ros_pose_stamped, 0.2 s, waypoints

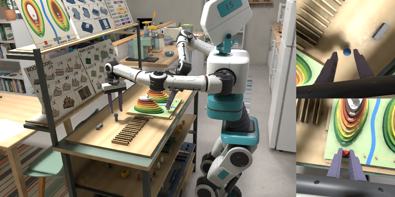R 360 82 940, 38 -2 -93, -6 -100 0, 18. L 635 225 945, 0 0 -100, 75 66 0, 44. Base. Camera 8 1482 1574, 30 -88 -38, -95 -31 -4
right_pose: {position: {x: 0.3602, y: 0.0816, z: 0.9401}, orientation: {x: 0.981, y: -0.028, z: 0.193, w: 0.005}}
right_gripper: {position: 0.0176}
left_pose: {position: {x: 0.6348, y: 0.2248, z: 0.9447}, orientation: {x: -0.411, y: -0.912, z: 0.000, w: 0.001}}
left_gripper: {position: 0.0437}
base: {forward: 0.0000, left: 0.0000, turn_left: 0.000}

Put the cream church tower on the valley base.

right_pose: {position: {x: 0.3590, y: 0.0815, z: 0.9396}, orientation: {x: 0.981, y: -0.028, z: 0.193, w: 0.005}}
right_gripper: {position: 0.0000}
left_pose: {position: {x: 0.6368, y: 0.2264, z: 0.9402}, orientation: {x: -0.411, y: -0.912, z: 0.000, w: 0.001}}
base: {forward: 0.0001, left: 0.0000, turn_left: 0.000}
